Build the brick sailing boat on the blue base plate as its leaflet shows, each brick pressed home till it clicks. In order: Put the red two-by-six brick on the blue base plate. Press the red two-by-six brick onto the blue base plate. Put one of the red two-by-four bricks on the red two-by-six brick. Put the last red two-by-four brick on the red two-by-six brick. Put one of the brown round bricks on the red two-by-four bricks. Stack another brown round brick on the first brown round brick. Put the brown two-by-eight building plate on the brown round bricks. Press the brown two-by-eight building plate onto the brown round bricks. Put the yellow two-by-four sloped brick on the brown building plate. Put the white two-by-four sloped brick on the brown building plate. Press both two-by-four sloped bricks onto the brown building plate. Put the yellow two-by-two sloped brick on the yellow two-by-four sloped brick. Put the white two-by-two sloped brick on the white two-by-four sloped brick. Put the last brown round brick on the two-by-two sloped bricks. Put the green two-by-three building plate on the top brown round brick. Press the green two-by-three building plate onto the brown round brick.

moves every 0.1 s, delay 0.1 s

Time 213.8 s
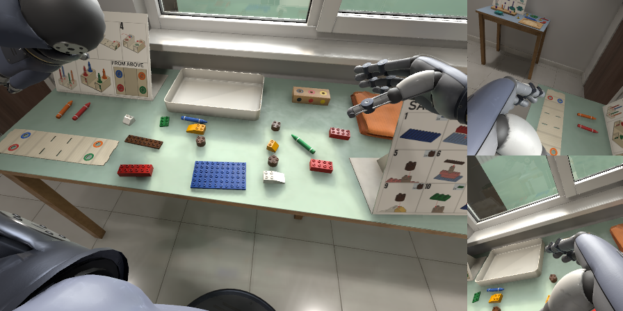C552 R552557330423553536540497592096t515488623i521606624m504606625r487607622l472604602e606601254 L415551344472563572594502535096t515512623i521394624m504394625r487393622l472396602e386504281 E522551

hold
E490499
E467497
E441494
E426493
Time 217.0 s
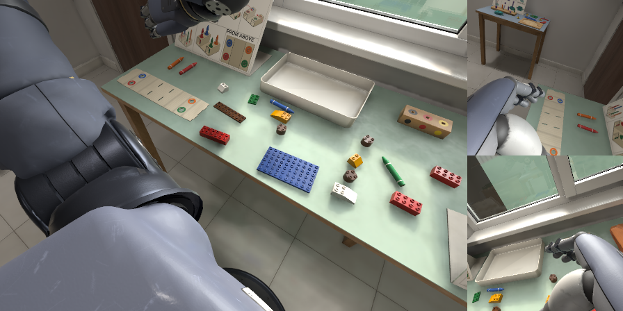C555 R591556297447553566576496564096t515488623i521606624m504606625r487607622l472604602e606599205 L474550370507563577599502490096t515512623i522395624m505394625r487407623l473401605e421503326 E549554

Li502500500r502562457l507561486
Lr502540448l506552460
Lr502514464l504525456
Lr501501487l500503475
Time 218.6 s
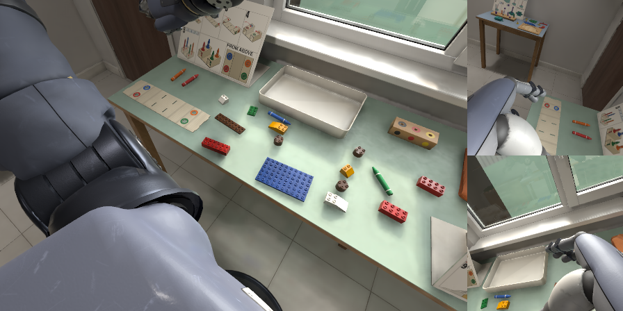C555 R591554297447553566576496565096t515488623i521606624m504606625r487607622l472604602e607598206 L474549370507563577599502490096t515512623i523394624m506394625r490460566l478461560e421503326 E549554

R500480500e500480500 L500479500e500480500
R500479500e500480500 L500479500e500480500
R500480500e499480500 L500480500e500480500
R500480500e500480500 L499481500e500480500
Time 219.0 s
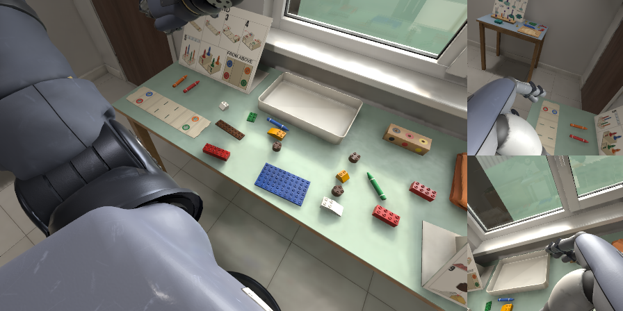C555 R591554297447553566576496564096t515488623i521606624m504606625r487607622l472604602e607598206 L474548370507563577599502490096t515512623i523394624m506394625r490460566l478461560e421503326 E549554

R500480500e499480500 L500481500e500480500
R500480500e500480500 L500480499e500480501
R500481500e499481499 L500481499e500480501
R500486499e497484496 L500485500e501481503
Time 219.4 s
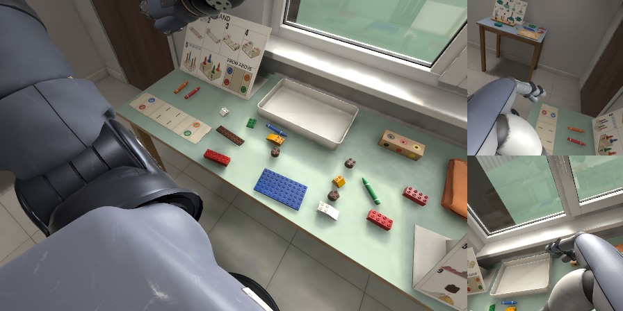C555 R591555297447553566576496565096t515488623i521606624m504606625r487607622l472604602e607599206 L474549370507563577599502490096t515512623i523394624m506394625r490460566l478461560e420504326 E549554

R500492499e497491497 L500492500e501488502
Re499497499 L500497500
hold
hold
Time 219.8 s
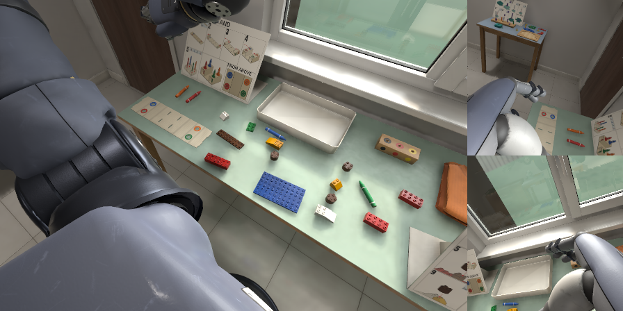C555 R591556297447553566576497564096t515488623i521606624m504606625r487607622l472604602e606600205 L474550370507563577599502490096t515512623i523394624m506394625r490460566l478461560e421503326 E549554

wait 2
L500500500
L502505501498501499500
L506512501496502496500
L509521501493503493500
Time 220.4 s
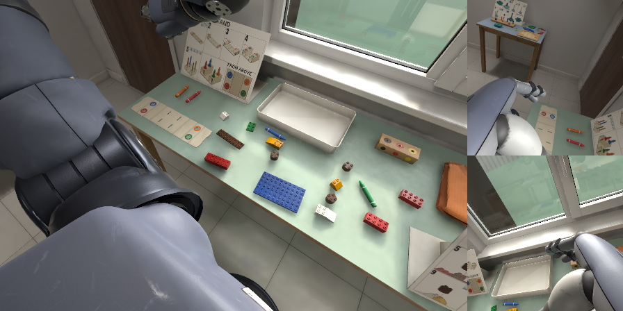C555 R591556297447553566576496564096t515488623i521606624m504606625r487607622l472604602e606600205 L474552370508564576599500489096t515512623i523394624m506394625r490460566l478461560e420505328 E549554

L513530501490504491500e498513510
L518538500486505488500e498516511
L523544496484506485500e497523514
L528549492481506482500e496529516
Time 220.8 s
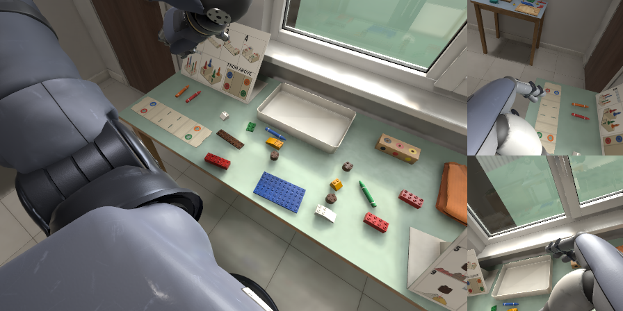C555 R591556297447553566576496564096t515488623i521606624m504606625r487607622l472604602e606600205 L481566370523573564597483484096t515512623i523394624m506394625r490460566l478461560e420512333 E549554

L532553487479505479500e495533516
L535555481476504476500e494537514
L539553475474503474500e494544514
L543549470473501471500e494549512
